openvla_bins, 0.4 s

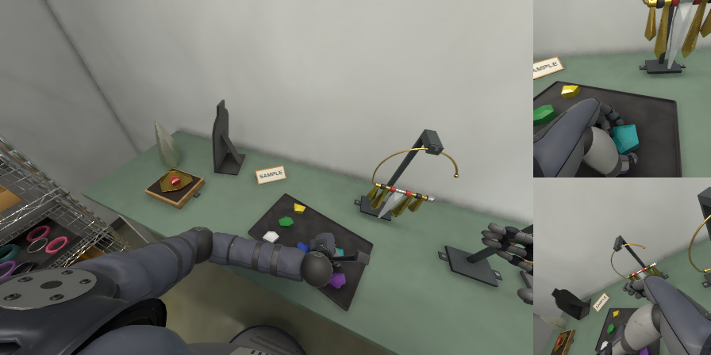R 354 117 256, -83 -14 54, 54 -46 70, 96, tips 15 -12 123, 21 106 124, 4 106 125, -13 107 122, -28 104 102. L 231 255 592, 51 63 59, -5 70 -71, 31, tips 15 -15 124, 15 -79 126, 6 -43 74, -10 -40 66, -22 -39 60. Base. Camera 618, 0 -71 -70

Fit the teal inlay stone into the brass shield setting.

128 128 128 128 128 128 255 128 128 128 128 128 128 128 128 128 128 128 128 128 128 128 128 128 128 128 128 128 22 128 123 128 128 135 128 128 128 128 128 128 128 128 128 128 128 128 128
